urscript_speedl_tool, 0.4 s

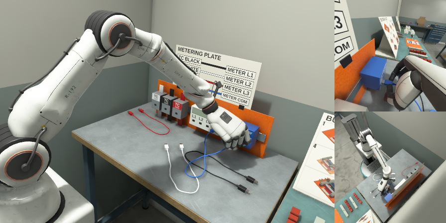R 320 520 860, 31 90 32, 70 1 -71, 2, tips 24 49 155, 26 82 157, 9 64 89, -14 61 79, -32 59 72. Base. Camera 596, 3 42 91, 100 -8 0

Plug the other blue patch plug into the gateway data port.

speedl(in_tool([0.013, -0.002, 0.006, 0.00, 0.00, 0.00]), a=5)
rq_move(255)
set_thumb([0.002, 0.010, -0.005])
set_index([0.002, -0.012, -0.008])
set_middle([0.000, 0.000, 0.000])
set_ring([0.000, 0.000, 0.000])
set_little([0.000, 0.000, 0.000])
set_base([0.000, 0.000, 0.000])
